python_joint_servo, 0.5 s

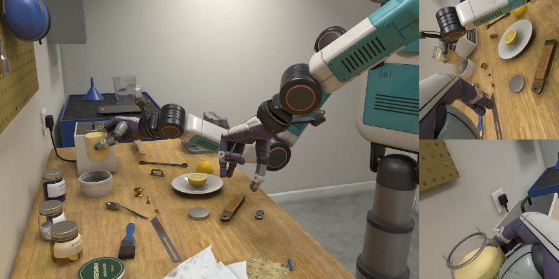R joints 20 17 23 92 -33 -54 106, 568 -593 149, 84 -30 -45, -27 -95 13, 53, tips 15 11 123, 20 79 123, 4 79 123, -13 79 119, -27 74 108. L joints 118 6 -133 95 -39 13 130, 490 -131 159, 26 -2 -97, 8 100 0, 66, tips 15 -7 122, 24 -88 123, 7 -88 123, -9 -31 78, -18 -32 71. Torso joints 498. Camera 1012 337 445, -66 -70 -28, -73 68 1
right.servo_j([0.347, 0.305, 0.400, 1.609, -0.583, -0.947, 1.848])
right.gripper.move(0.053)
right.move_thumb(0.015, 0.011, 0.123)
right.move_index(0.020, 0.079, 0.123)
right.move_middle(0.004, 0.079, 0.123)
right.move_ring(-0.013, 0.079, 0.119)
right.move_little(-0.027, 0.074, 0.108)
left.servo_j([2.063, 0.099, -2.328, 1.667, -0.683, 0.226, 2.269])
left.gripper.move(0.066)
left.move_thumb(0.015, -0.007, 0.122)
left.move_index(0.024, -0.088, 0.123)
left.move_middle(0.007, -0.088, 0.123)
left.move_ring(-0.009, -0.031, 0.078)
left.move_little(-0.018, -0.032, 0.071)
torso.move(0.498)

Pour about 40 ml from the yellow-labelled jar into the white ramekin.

right.servo_j([0.287, 0.346, 0.437, 1.667, -0.558, -0.983, 1.823])
right.gripper.move(0.038)
right.move_thumb(0.017, 0.058, 0.104)
right.move_index(0.020, 0.049, 0.117)
right.move_middle(0.005, 0.060, 0.118)
right.move_ring(-0.012, 0.070, 0.118)
left.servo_j([2.065, 0.100, -2.328, 1.669, -0.683, 0.225, 2.269])
left.move_index(0.023, -0.088, 0.124)
